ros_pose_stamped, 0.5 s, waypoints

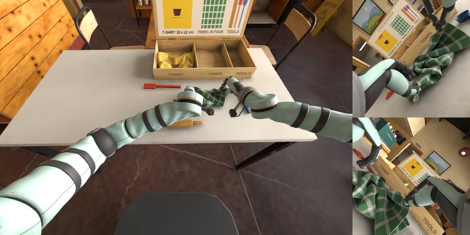R 595 -203 854, 53 20 -82, 77 29 57, 0, tips 12 33 106, 16 40 105, 4 39 106. L 556 -57 819, 24 -1 -97, -97 4 -24, 24, tips 13 -21 104, 18 -58 105, 3 -57 105. Base. Head 0 46. Camera 180 -2 1280, 53 0 -85, 0 -100 0
right_pose: {position: {x: 0.5950, y: -0.2029, z: 0.8537}, orientation: {x: 0.546, y: 0.784, z: 0.244, w: 0.169}}
right_gripper: {position: 0.0000}
right_thumb: {thumb_x: 0.0125, thumb_y: 0.0329, thumb_z: 0.1059}
right_index: {index_x: 0.0163, index_y: 0.0398, index_z: 0.1046}
right_middle: {middle_x: 0.0036, middle_y: 0.0391, middle_z: 0.1063}
left_pose: {position: {x: 0.5560, y: -0.0572, z: 0.8194}, orientation: {x: -0.686, y: 0.717, z: -0.087, w: 0.087}}
left_gripper: {position: 0.0236}
left_thumb: {thumb_x: 0.0127, thumb_y: -0.0213, thumb_z: 0.1044}
left_index: {index_x: 0.0177, index_y: -0.0578, index_z: 0.1050}
left_middle: {middle_x: 0.0032, middle_y: -0.0572, middle_z: 0.1050}
base: {forward: 0.0000, left: 0.0000, turn_left: 0.000}
head: {pan: -0.001, tilt: 0.800}

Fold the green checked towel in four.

right_pose: {position: {x: 0.5950, y: -0.2028, z: 0.8537}, orientation: {x: 0.546, y: 0.784, z: 0.244, w: 0.169}}
right_thumb: {thumb_x: 0.0142, thumb_y: 0.0523, thumb_z: 0.0991}
right_index: {index_x: 0.0163, index_y: 0.0288, index_z: 0.1001}
right_middle: {middle_x: 0.0041, middle_y: 0.0325, middle_z: 0.1029}
left_pose: {position: {x: 0.5629, y: -0.0592, z: 0.7956}, orientation: {x: -0.687, y: 0.717, z: -0.089, w: 0.084}}
left_gripper: {position: 0.0239}
left_thumb: {thumb_x: 0.0128, thumb_y: -0.0210, thumb_z: 0.1045}
left_index: {index_x: 0.0177, index_y: -0.0579, index_z: 0.1048}
left_middle: {middle_x: 0.0032, middle_y: -0.0573, middle_z: 0.1049}
base: {forward: -0.0001, left: 0.0000, turn_left: 0.000}
